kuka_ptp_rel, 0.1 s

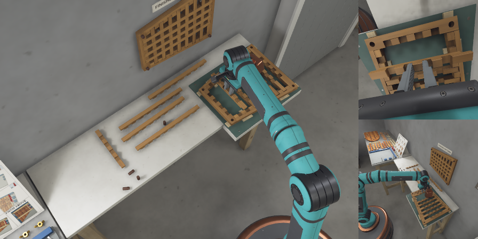R joints 24 12 87 1 80 73, 721 -296 86, 2 0 -100, 99 -12 2, 20. Camera 268 433 1419, 33 -32 -89, -70 -71 -1

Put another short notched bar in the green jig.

PTP_REL {A1 0.20, A2 0.15, A3 0.52, A4 0.00, A5 -0.67, A6 -0.21}
GRIP(0.0)
